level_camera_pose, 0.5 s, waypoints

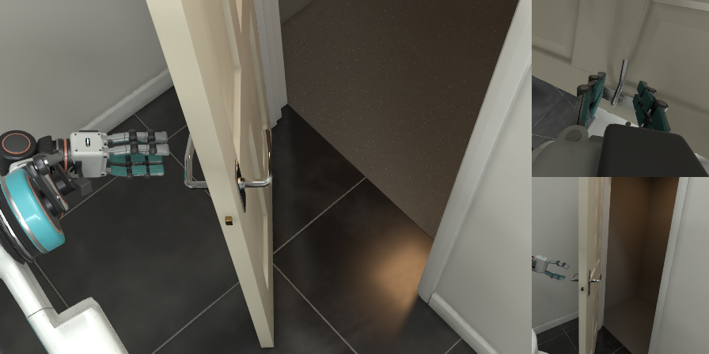R -303 1171 668, 92 34 17, 33 -94 9, 60. Camera 2212, -7 88 46, 100 8 0
R424793417592534517533406509060

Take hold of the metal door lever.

R441798420593534517533406509020
